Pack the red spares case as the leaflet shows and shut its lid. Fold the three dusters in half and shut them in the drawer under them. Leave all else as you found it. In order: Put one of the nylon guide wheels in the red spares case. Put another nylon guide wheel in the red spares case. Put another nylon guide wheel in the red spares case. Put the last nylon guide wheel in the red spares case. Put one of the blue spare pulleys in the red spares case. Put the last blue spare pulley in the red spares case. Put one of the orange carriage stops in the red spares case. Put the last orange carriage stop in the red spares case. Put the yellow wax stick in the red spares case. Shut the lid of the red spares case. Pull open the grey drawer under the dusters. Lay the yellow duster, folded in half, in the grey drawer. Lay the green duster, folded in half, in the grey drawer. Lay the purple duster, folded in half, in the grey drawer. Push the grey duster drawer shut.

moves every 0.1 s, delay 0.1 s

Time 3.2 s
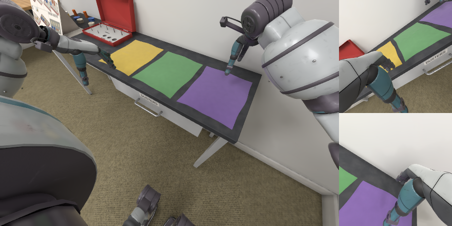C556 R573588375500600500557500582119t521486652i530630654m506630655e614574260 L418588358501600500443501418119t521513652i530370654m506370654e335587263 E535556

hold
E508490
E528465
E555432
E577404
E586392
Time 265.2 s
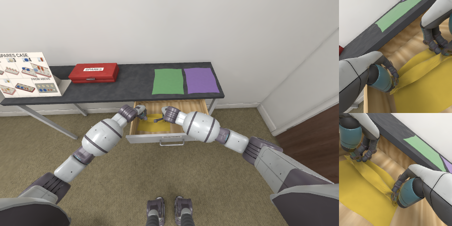C556 R491698364501600498482502598000t525555650i530574652m506560654e597634283 L444699367499600498490498401000t524437648i530420653m507446650e379639246 E498556

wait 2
R500500499 L500500499
R500500497 L500500497
R500500495 L500500495
R500500493 L500500493
R500500491 L500500491
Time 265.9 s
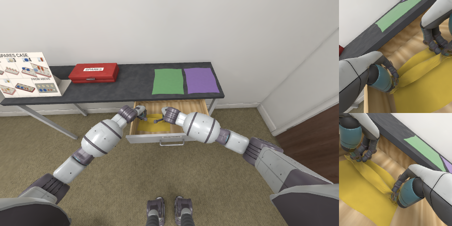C556 R491698362500600498482502598000t525555650i530574652m506560654e597634282 L444699365499600498490498401000t524437648i530420653m507446650e379639244 E498556

R500500490 L500500490
R500500491 L500500490
R501500491 L500500490
R500500490 L500500490
R500500490 L500500490
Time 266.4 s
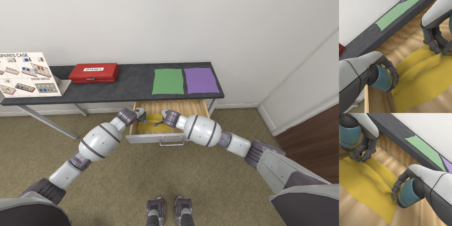C556 R491698357501600498482502598000t525555650i530574652m506560654e599635279 L444699360499600498490498401000t524437648i530420653m507446650e377639240 E498556

R500500490e504500498 L500500490
R500500490 L500500490
R500500491 L500501490
R500500490 L500500491
R501500491 L500500492
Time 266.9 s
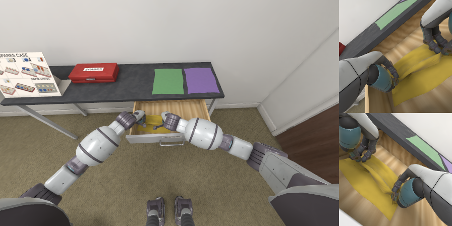C556 R491698352500600498482502598000t525555650i530574652m506560654e601636277 L444699354499600498490498401000t524437648i530420653m507446650e375638235 E498556

R501500493 L500500493e495496496
R500501495 L500500494
R500501496 L500500496
hold
hold
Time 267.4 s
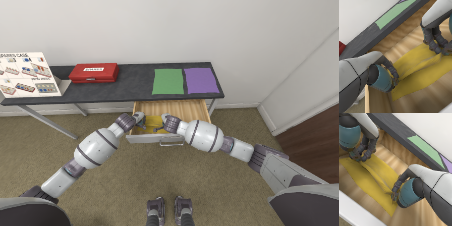C556 R491698349501600498482502598000t525555650i530574652m506560654e601636275 L444699352499600498490498401000t524437648i530420653m507446650e374638234 E498556

hold
hold
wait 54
R500501500 L500502500
R500504500 L500505500
R500506500 L500506499
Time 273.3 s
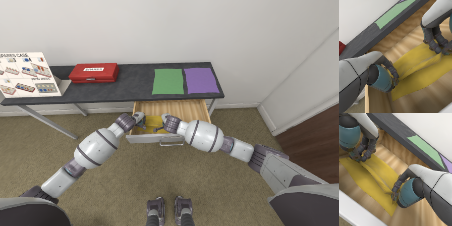C556 R491699349501600498482502598000t526555650i530574652m506560654e601636275 L444700352499600498490498401000t524437648i530420653m507446650e374638234 E498556

R500505500 L500505499
R500504500 L500504500
hold
R500501500
L500500500
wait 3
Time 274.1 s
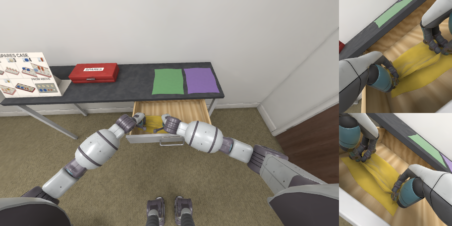C556 R491700349500600498482502598000t526555650i530574652m506559654e601637275 L444701352499600498490498401000t524437648i530420653m507446650e374638234 E498556

R500501499t499511495i499493498m501499497 L500500499t500494496i499510497m499494501
R501501498t497490501i499505501m500517501 L499500498t498517503i499499500m499483503
R501501497t496473503i500514502m500525502 L499500498t498532505i499491501m499471504
R501501497t495468504i500515502m500529502 L499500498t499532505i500488502m499469504
R501500498t498478502i500514501m500524500 L500500497t499525503i500491502
R501501498i500509500m500518499 L500501497m500490501
